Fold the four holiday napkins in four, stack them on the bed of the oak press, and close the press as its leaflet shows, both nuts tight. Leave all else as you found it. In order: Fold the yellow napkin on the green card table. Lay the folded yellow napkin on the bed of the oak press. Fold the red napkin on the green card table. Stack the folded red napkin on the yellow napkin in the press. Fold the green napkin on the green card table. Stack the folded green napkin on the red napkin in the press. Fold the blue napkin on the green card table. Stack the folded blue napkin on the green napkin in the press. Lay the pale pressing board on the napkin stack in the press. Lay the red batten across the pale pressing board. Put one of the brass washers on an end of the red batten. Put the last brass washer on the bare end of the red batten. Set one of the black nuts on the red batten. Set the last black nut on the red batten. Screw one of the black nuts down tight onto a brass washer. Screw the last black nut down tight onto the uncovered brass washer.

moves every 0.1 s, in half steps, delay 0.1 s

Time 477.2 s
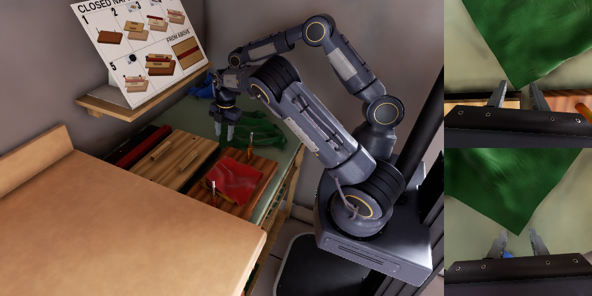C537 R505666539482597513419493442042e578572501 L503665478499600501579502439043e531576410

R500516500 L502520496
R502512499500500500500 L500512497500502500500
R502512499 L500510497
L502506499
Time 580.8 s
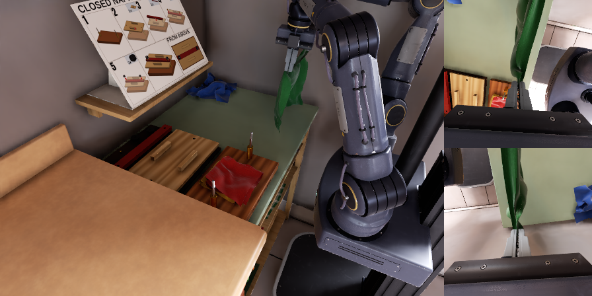C537 R582597531498600510412493546002e653547492 L556597481494600503593506463002e565549402

R577470463e580536522 L575468460499510498500
R573474464500498497500e570536522 L571472461497510500500
R544484479 L543482474
hold
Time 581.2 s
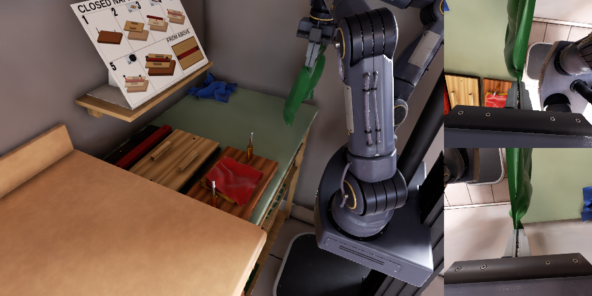C537 R596591525498600509410494544002e668554495 L570591474495600502590505456002e569546396

R502500499
R500500497
hold
L499500496
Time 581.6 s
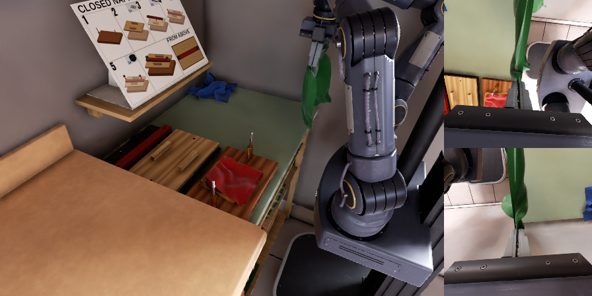C537 R597591524499600509410495544002e669555496 L571590474496600502590505456002e570545395

hold
hold
hold
hold
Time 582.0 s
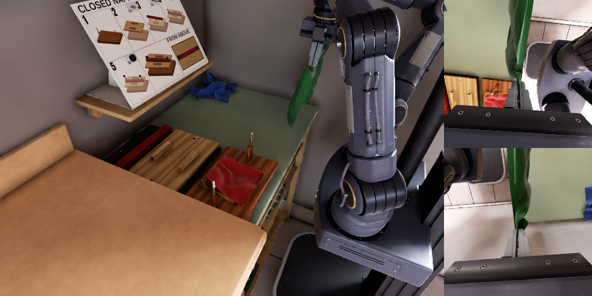C537 R597591524499600509410495544002e669555496 L571590474496600502590505456002e570545395

hold
hold
hold
hold
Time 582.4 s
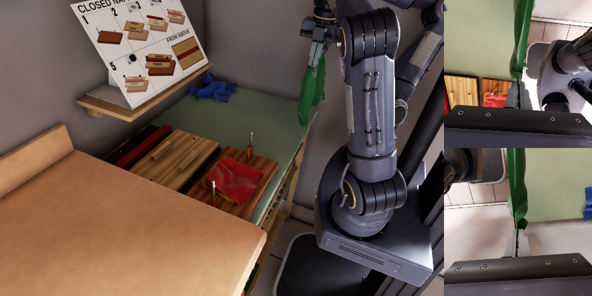C537 R597591524499600509410495544002e669555496 L571590474496600502590505456002e570545395

hold
hold
hold
hold
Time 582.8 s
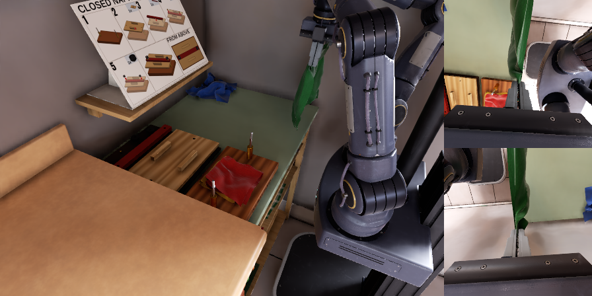C537 R597591524499600509410495544002e669555496 L571590474496600502590505456002e570545395

hold
hold
hold
hold
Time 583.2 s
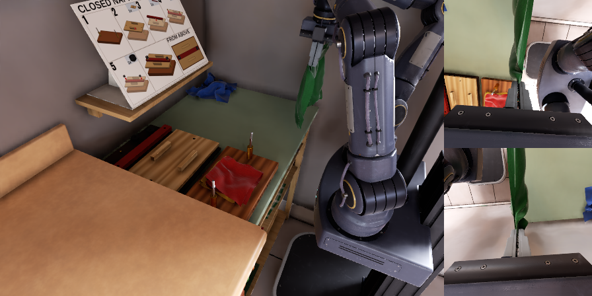C537 R597591524499600509410495544002e669555496 L571590474496600502590505456002e570545395

hold
hold
hold
hold
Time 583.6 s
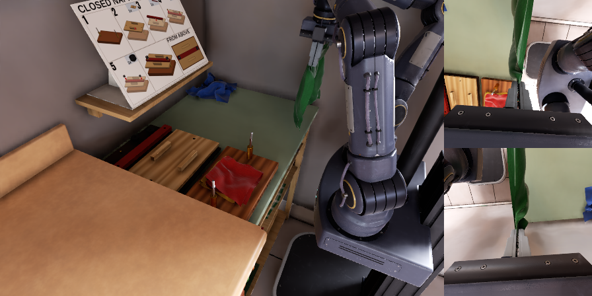C537 R597591524499600509410495544002e669555496 L571590474496600502590505456002e570545395

hold
hold
hold
hold
